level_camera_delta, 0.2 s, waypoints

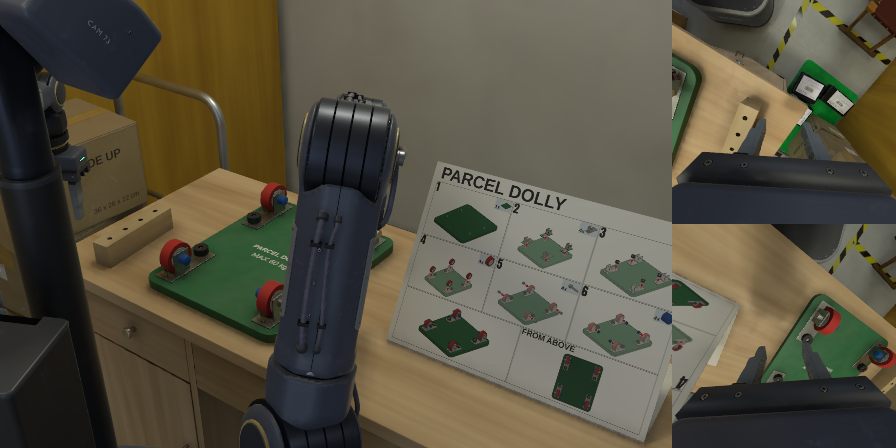R -6 650 1057, -14 99 11, -99 -14 0, 50. L -499 689 1259, 0 100 0, -99 0 17, 50. Base. Camera 1550, -1 50 87, 100 2 0

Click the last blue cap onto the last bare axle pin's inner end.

R559497476492526494500 L500500500 B500500500
